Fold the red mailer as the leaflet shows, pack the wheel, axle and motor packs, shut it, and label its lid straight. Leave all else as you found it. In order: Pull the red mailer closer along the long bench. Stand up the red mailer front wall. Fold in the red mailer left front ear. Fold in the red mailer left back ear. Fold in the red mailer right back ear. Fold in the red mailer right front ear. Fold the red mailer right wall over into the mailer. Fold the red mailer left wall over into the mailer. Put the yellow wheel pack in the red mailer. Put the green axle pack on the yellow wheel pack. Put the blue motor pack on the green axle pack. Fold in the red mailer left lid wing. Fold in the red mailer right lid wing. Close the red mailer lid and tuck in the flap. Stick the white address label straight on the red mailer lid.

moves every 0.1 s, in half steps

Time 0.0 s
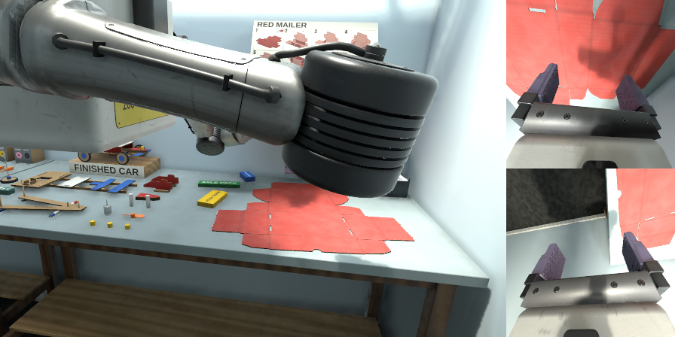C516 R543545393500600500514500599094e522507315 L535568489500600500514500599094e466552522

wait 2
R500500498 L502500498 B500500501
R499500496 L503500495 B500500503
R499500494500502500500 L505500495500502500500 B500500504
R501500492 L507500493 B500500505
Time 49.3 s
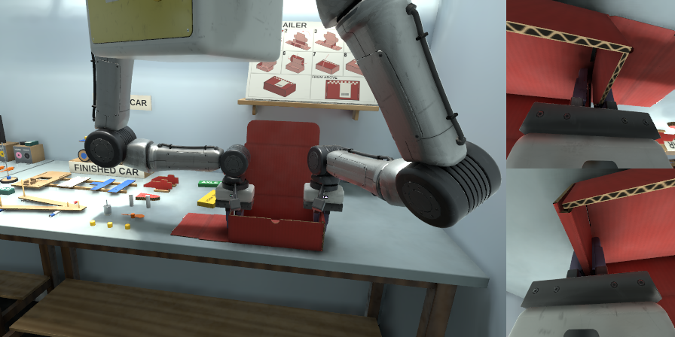C516 R548592434500600500401500514009e572533357 L493596442501600501401501514018e411544449

L498508500498500502500
hold
hold
L498504500
R498498500501500506500 L498494500
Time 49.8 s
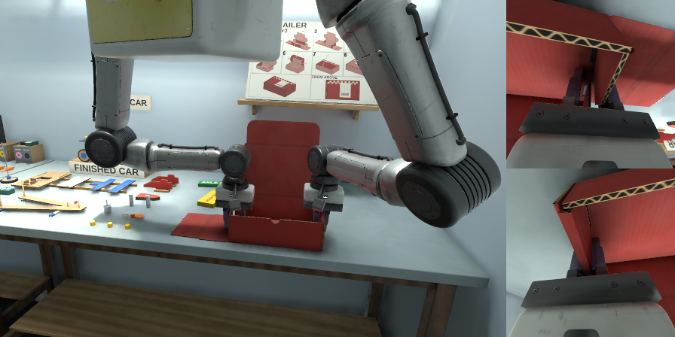C516 R548592434500600500401500514009e572533357 L492596442500600501401500514027e411544449

R498500500501500504500 L498476500
R500500500500500502500 L500442500
R502502498500500498500 L500414500500500498494
L492412501499500494500e492496512
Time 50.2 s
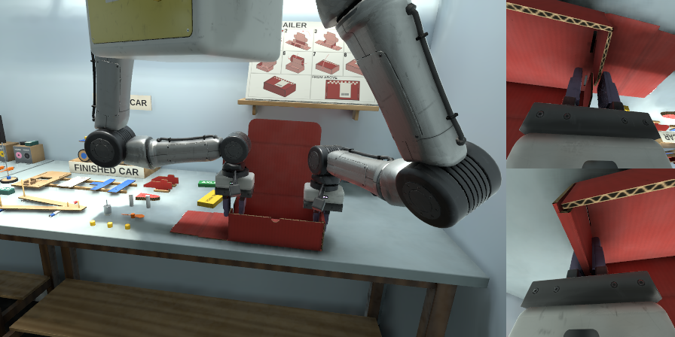C516 R548592434499600500401499514008e572533356 L492585442501600500401501514027e411544450

L482428503499500492490
R500500500500500502500 L467454506498500490500
R502500500501500506500 L452476507497500486494
R502500500499500508500 L425494510497500482500
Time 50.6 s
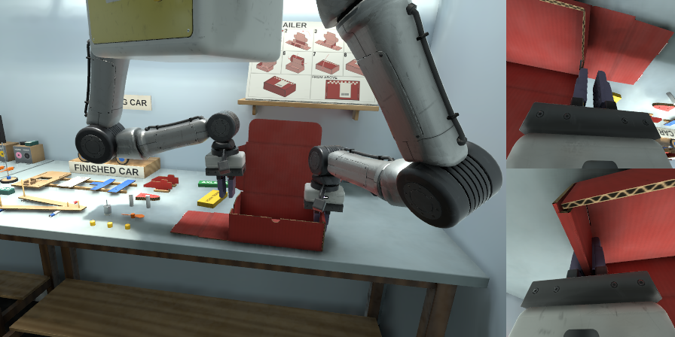C516 R548592434498600501401498514008e572533356 L486574443508600499401508514011e402541452

R500500500501500508500 L401504514498500480496
R498500502501500508500 L385508515498500478500e350408534
R498502500501500508500 L387508515498500476500
R502500502501500508500 L399512517496500478500
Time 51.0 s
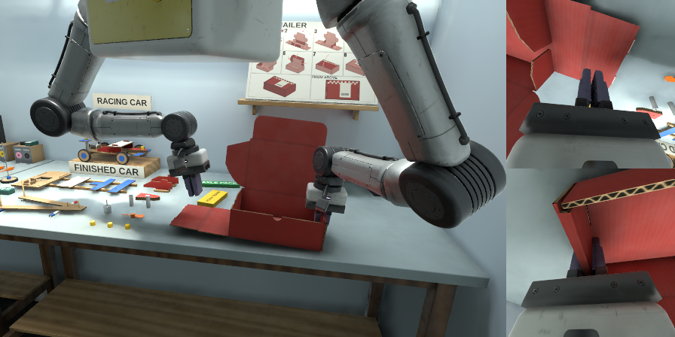C516 R548592434493600501401492514008e573532355 L463575446524597497404524514005e372523458

R502498500501500508500 L417516513496500480495
R504498499 L442530507497500484500
R502500500500500502500 L464546503499500486500
L480574502499500484500
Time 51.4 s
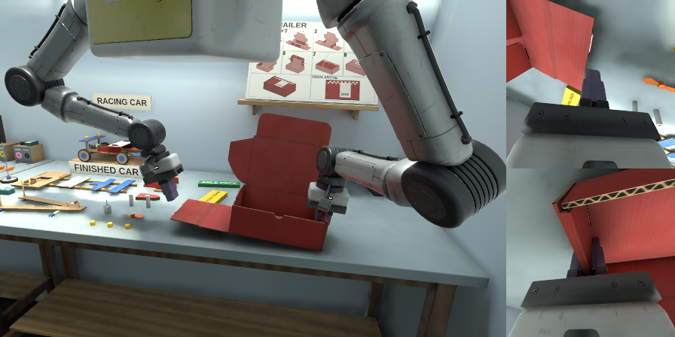C516 R549592434489599502402489514008e573532355 L450581448536593495408536513000e358508462

L488590502497500482500
L494564501498500488500
hold
L500502500
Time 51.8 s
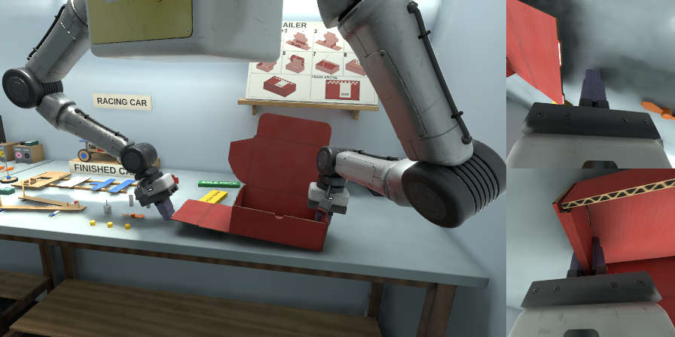C516 R549592434489599502402489514008e573532355 L448594448544590494411544513000e359510460

hold
L504500499500500498500
L526500495497500482500
L546500494496500468510
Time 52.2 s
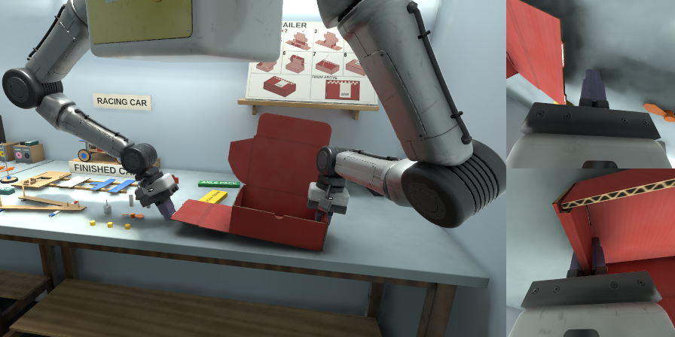C516 R549592434489599502402489514008e573532355 L450594448548587493413549512000e359510460

L548498493496500466507
L542492494495500472513
R500500500499500496500 L528480497497500486500
R498500500499500492500 L520466498500500500530e501498506
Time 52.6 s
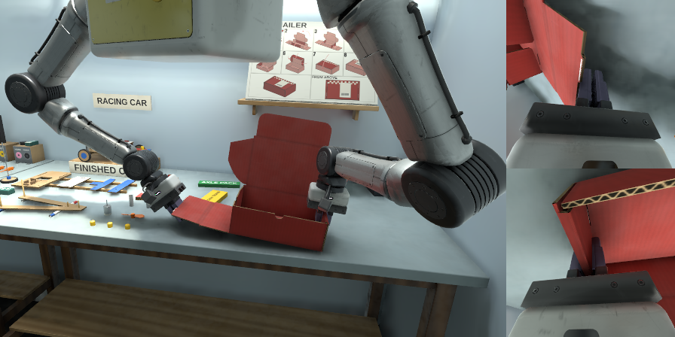C516 R549592434490600501401490514008e573532355 L459592447564577491424564511004e361513459

R496500501498500490500 L518452497502500510500e499496508
R496500501498500490500 L522444498503500514540e503502508
R498500500498500490500 L532444496502500510535
R498500500500500490500 L540452495500500502537
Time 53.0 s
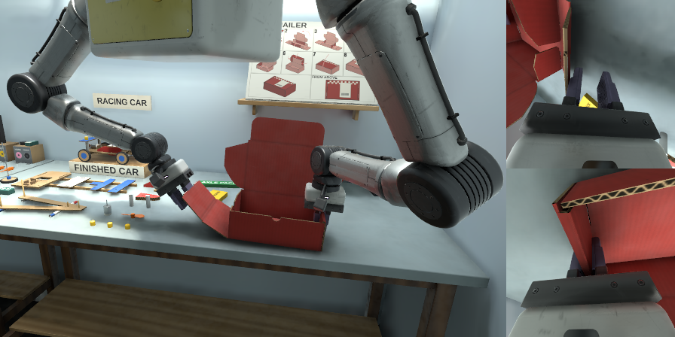C516 R548592434497600500401497514008e572533356 L463581446558581492420558511031e362513460

L550464493499500492500
R500500500499500496500 L555476492497500482522
L563488490496500476500
L567500490497500474500
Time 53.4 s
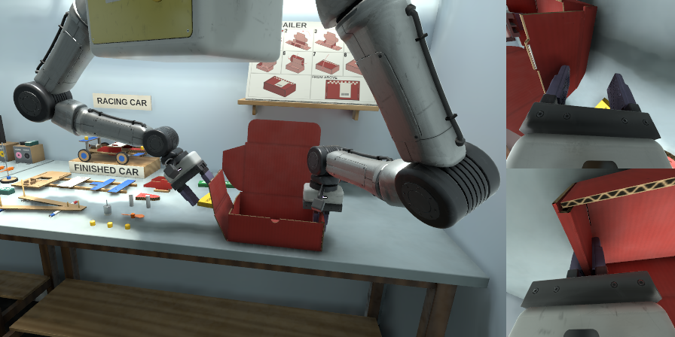C516 R548592434500600500401500514008e572533357 L475576444566575490426567510062e366519458

L569508489498500476500
L569512489496500480500
L570512491
L568512492501500504496e561546491
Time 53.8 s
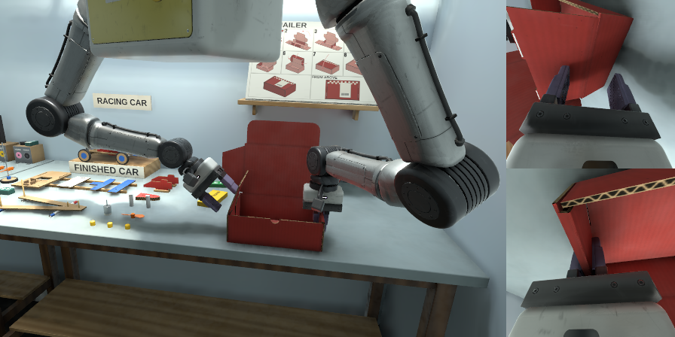C516 R548592434500600500401500514008e572533357 L490578442576565489436576509062e376528455

L548514493504500522500e559540491
L524520498505500536494e555536492
L506526499506500544500e553532490
L502528500506500546489e557532491
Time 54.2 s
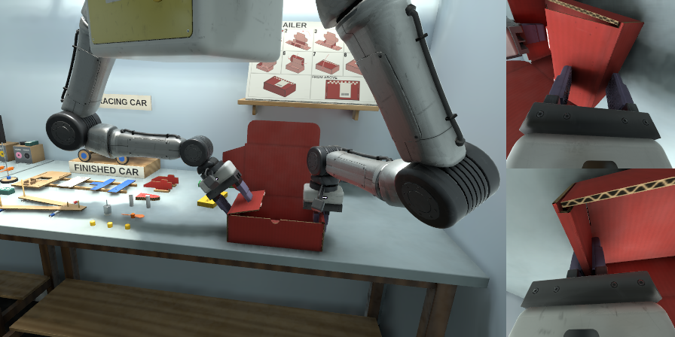C516 R548592434501600500401501514008e572533357 L496581441560579491421561511056e388535453

L500530500506500546500e560530493
L500534500506500546494e562528493
L498534500506500546500e566526492
L496534501506500546493e566522492
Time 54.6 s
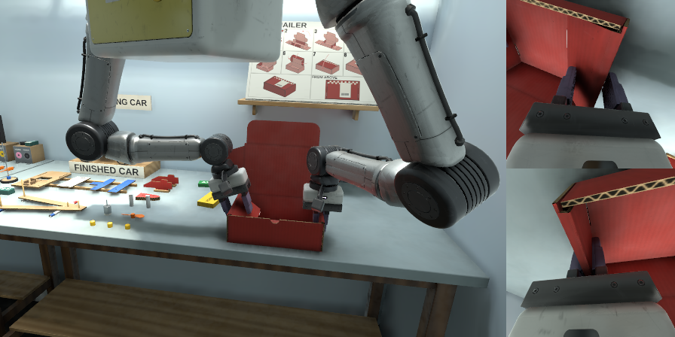C516 R548592434501600500401501514008e572533357 L496587441532595495406532514045e401541451

L494530501506500544500e562520493
L494526501505500540495e558516493
L492518501504500532500e542510496
L492508499504500524490e530506498
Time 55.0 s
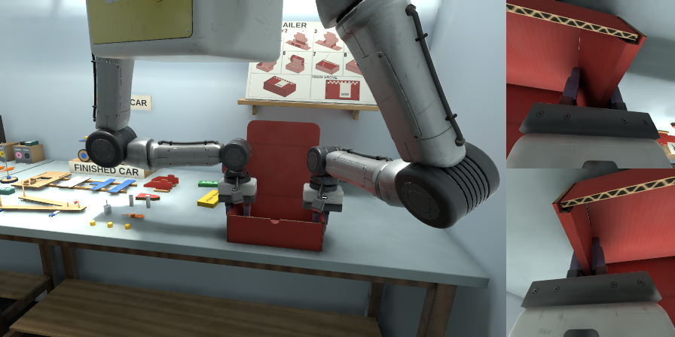C516 R548592434501600500401501514008e572533357 L495592442504600499401504514033e412545450

L484498501505500530467
L480492502505500536500
L486492503503500526500
L496498501503500514500
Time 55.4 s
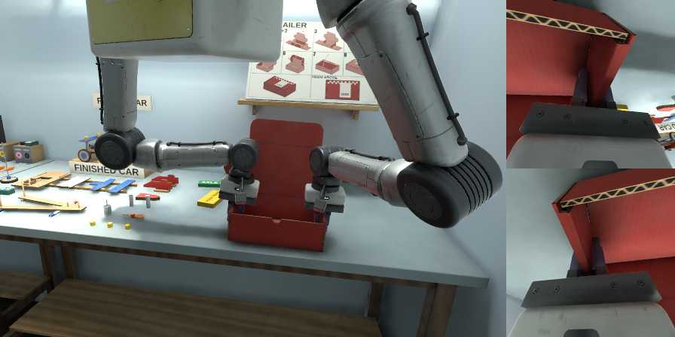C516 R549592434498600500401498514008e572533356 L492591442487599502402487514013e417545450

hold
hold
L498502500500500502500
L498502500499500492500
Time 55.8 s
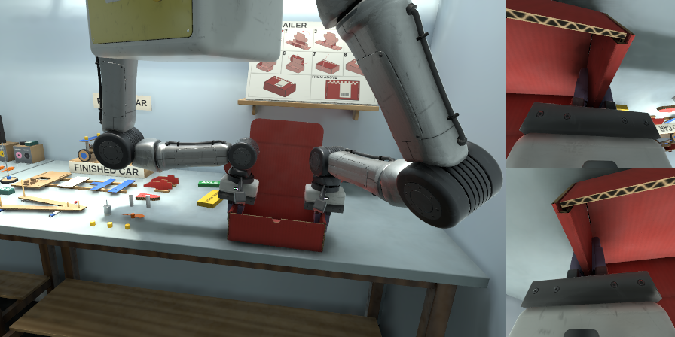C516 R549592434498600500401498514008e572533356 L492591442491600501401491514011e415545450

L498504500498500488500
L500504500497500486500
L504500499499500482500
L504496499498500480500
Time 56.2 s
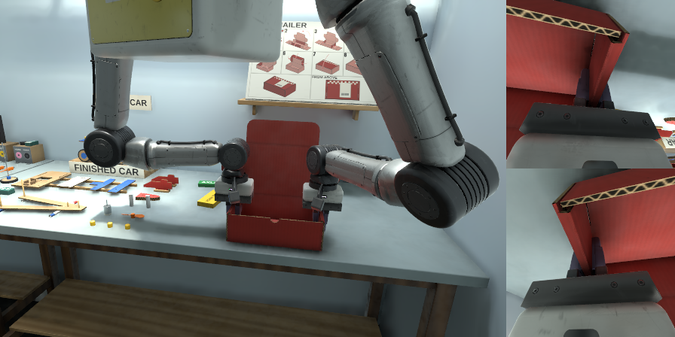C516 R548591434501600500401501514008e572533357 L492592442502600500401502514008e410544450

L504494499498500490500
L502494502500500498500
hold
hold
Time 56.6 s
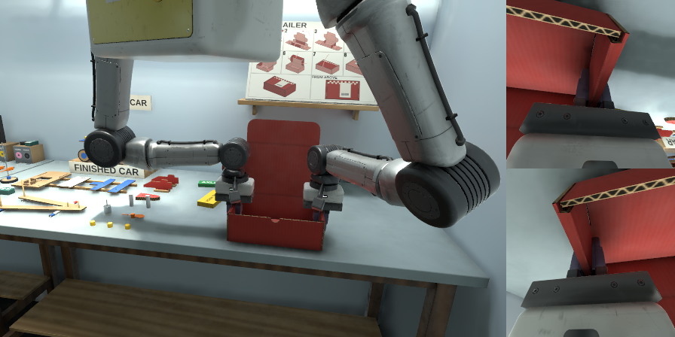C516 R548591434500600500401500514008e572533357 L492592442501600500401501514008e410544450

hold
R502506498 L502502500500500498500
R502508498 L502506500500500502500
R500512498 L500512500
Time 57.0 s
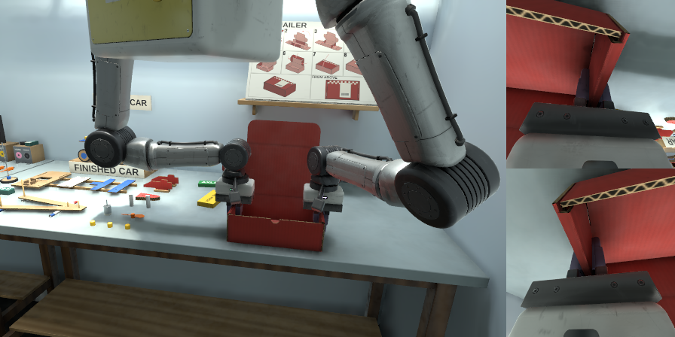C516 R548592434500600500401500514008e572533357 L493592442500600500401500514008e411544450

R498516500 L498516500
R498524500 L498522500
R498532500500500500509 L498530500500500500509e503502504
R498538500 L498536500e503504504
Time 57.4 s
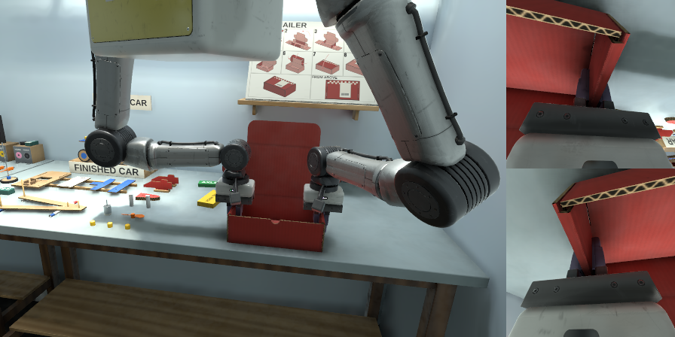C516 R548592434500600500401500514008e571533357 L493592442500600500401500514008e411544450

R498544500 L498542500e502504500
R500488500 L500500500e500498500
Le498498500
hold
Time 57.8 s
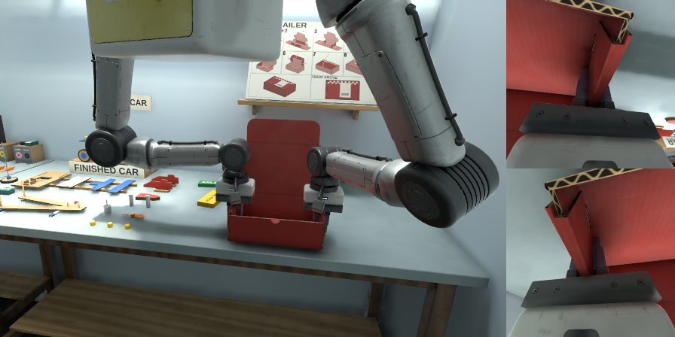C516 R549593434501600500401501514009e571533357 L493592442501600500401501514009e411544450

hold
hold
R498502500 L498506500
R496510501501500504500 L496514501499500504500
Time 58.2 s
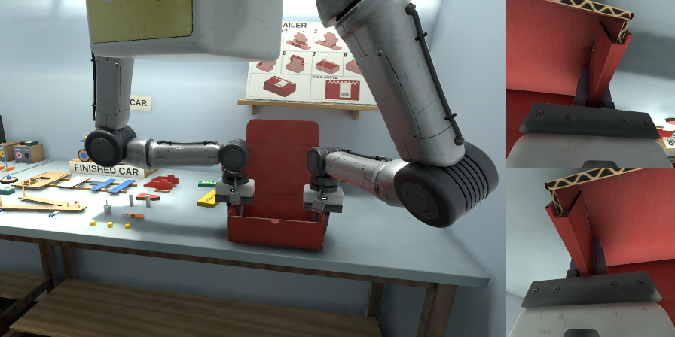C516 R548593434501600500401501514009e571533357 L493593442501600500401501514009e411544450

R496514501 L496520501
R496514501 L496522501
R496516501 L498522500
R496520501 L498524500
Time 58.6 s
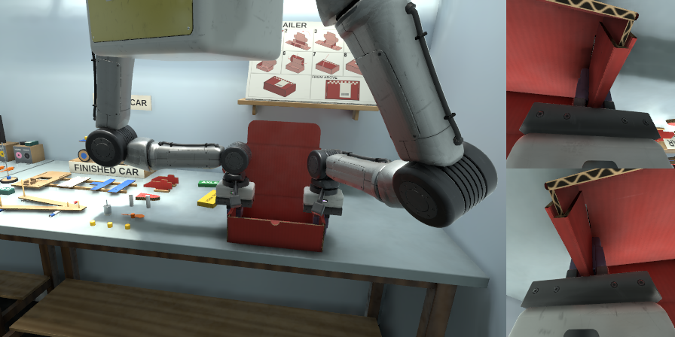C516 R548594434500600500401500514009e571533357 L493594442500600500401500514009e411544450

R496522501500500502500 L498526500
R496524501 L498526500
R496524501 L496526501
R496524501
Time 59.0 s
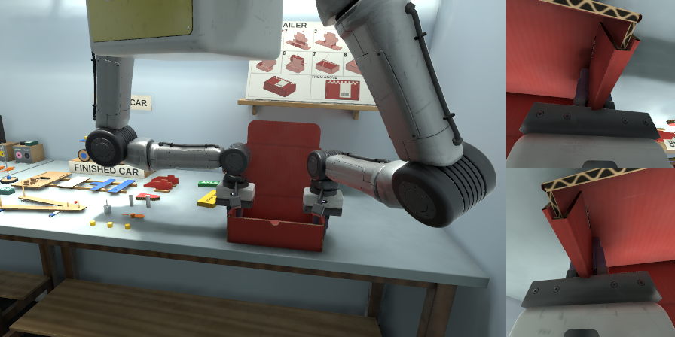C516 R548595434500600500401500514009e570533357 L493595442500600500401500514009e411544450

R496524501 L496526501
hold
hold
hold
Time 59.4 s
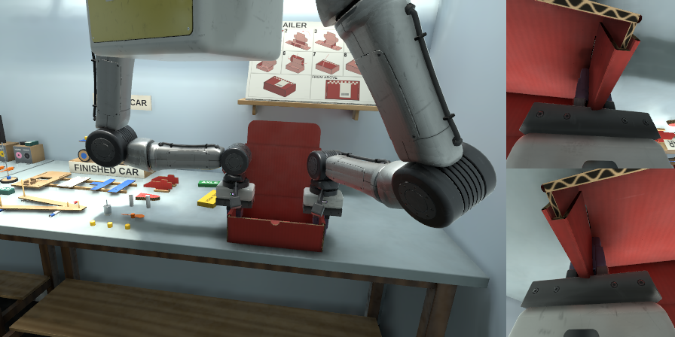C516 R548595434500600500401500514009e570533357 L493595442500600500401500514009e411544450

L498526500
hold
hold
hold
